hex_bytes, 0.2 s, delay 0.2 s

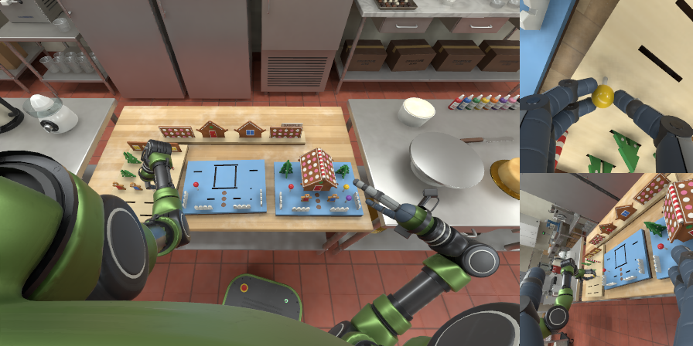R 285 526 253, -57 36 74, 60 80 7, 126, tips 0 -75 146, 12 74 147, -12 74 147. L -440 875 452, -1 100 0, -88 -1 -47, 15, tips 0 15 145, 12 -18 146, -12 -17 146. Base. Camera 1795, 0 86 51, 100 0 0

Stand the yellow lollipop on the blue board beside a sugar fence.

8008027FC80080080000080080080080080080080080080080A8067E57F481B803FFB800800800800800800800800800800800800
